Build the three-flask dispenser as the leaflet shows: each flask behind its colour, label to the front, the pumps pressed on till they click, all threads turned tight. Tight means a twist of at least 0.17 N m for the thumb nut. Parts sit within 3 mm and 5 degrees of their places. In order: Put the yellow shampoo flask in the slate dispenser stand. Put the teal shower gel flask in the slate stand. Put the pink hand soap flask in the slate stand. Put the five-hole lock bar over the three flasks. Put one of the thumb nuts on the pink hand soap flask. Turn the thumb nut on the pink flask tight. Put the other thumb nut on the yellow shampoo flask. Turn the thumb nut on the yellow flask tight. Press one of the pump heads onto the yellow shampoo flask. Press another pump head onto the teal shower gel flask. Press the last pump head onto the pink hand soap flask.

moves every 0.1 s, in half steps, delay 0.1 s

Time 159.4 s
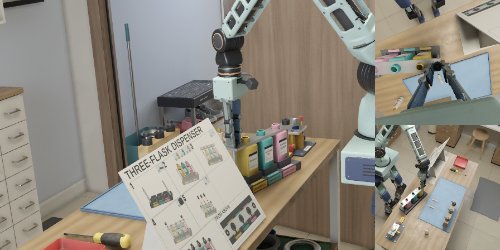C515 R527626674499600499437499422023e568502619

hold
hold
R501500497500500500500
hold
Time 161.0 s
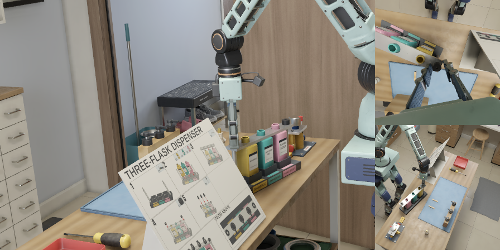C515 R527626674500600500504500400036e570501621

R501500502498386501500
R501498502500386500500
R500498500500386500500
R500500500500386500500
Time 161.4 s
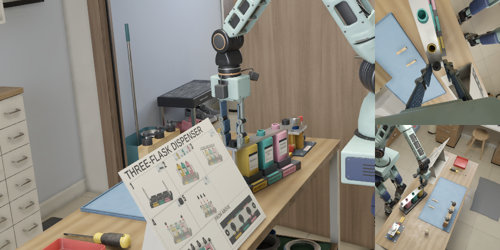C515 R527626674500600500573500432036e574498628

R500500500500386500500
R500500500498386501500
R500500500497386499500
R500500500500386500500
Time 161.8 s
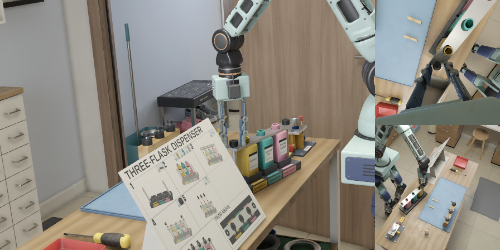C515 R527626674500600500597500523036e578497633

R500500500500386500500
R501500502500386500500
R499500503500386500500
R500500500500386500500e507498512
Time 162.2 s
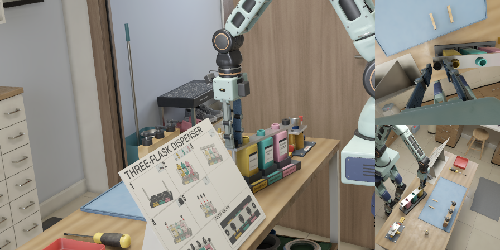C515 R527626674500600500545500589036e580496638

R500500500500386500500
R500500500499386498500
R501500502499384498500
R500500500500384500500
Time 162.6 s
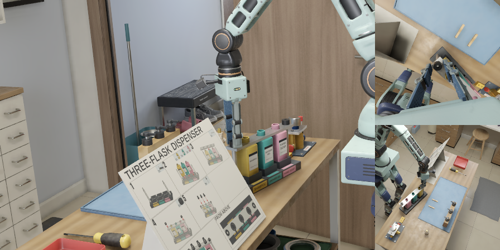C515 R527626674500600500460500591036e582496642

R500500500500386500500
R500500500500386500500
R498500501500386500500
R500500500500394500500
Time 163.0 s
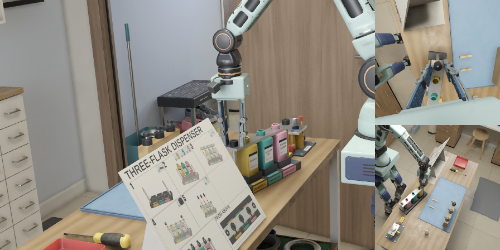C515 R527626674500600500404500527036e585496646

R500500500500434500500
hold
hold
R500500500500500500500
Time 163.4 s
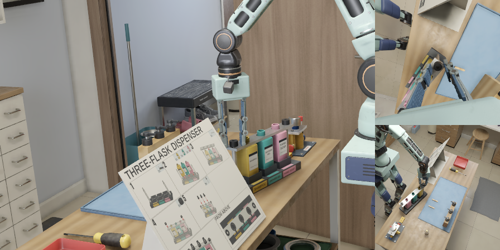C515 R527626674500600500401500487036e586496648

hold
hold
R500500500500500500464
hold
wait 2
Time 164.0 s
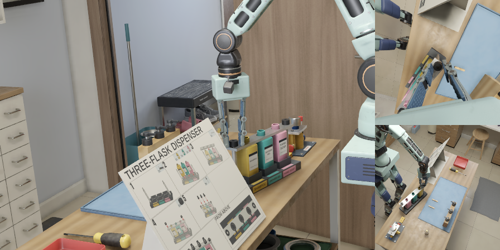C515 R527626674500600500401500487030e586496648

hold
hold
R500500500500508500500
R502500499500550500500
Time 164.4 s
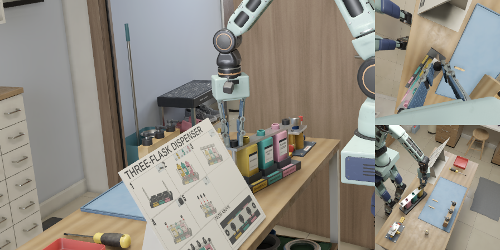C515 R527626674500600500401500487023e586496648

R502500499500594500500
R502500499500612500500
R502500499500616500500
R502500499500616500500
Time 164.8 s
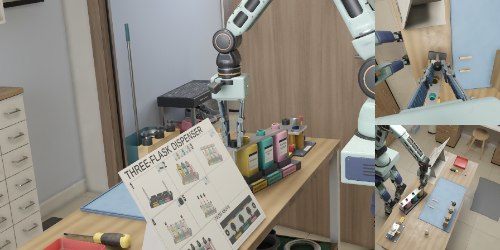C515 R527626674500600500410500544023e585496646

R502500499500616500500
R503500498500614500500
R503500498500616500500
R503500498501616502500
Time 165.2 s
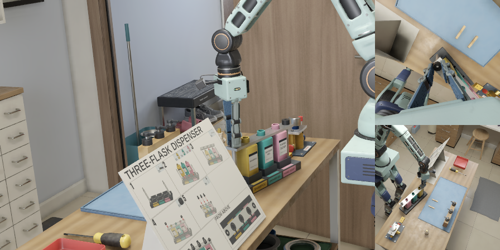C515 R527626674500600499477501597023e582496642

R502500496500614500500
R502500496500616500500e485502471
R502500496502616499500
R502500496502616499500
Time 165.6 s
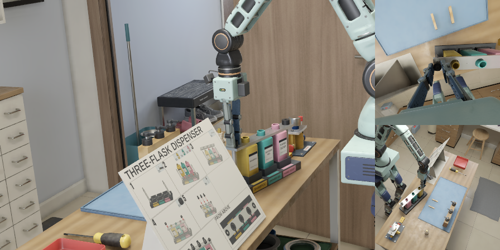C515 R527626674499600499561501579023e580496637

R502500496499616498500
R502500496499616498500
R501500497500616500500
R501500497500614500500
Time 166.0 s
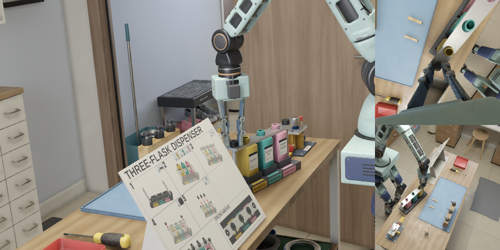C515 R527626674500600500600500502023e577497632

R501500497500616500500
R501500497500616500500
R501500497500616500500
R501500497500616500500
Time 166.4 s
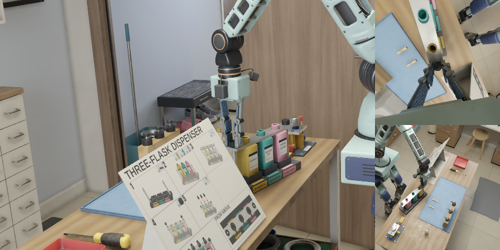C515 R527626674500600500573500431023e573499627

R501500497500614500500
R501500497500616500500
R501500497500616500500
R502500496499614498500e470524457
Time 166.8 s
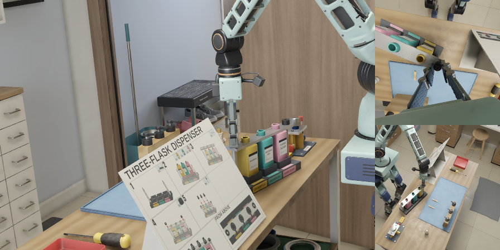C515 R527626674500600500482500402023e569501621

R502502496499608498500e460536445
R502500496501566497500
R501500497501522497500
hold
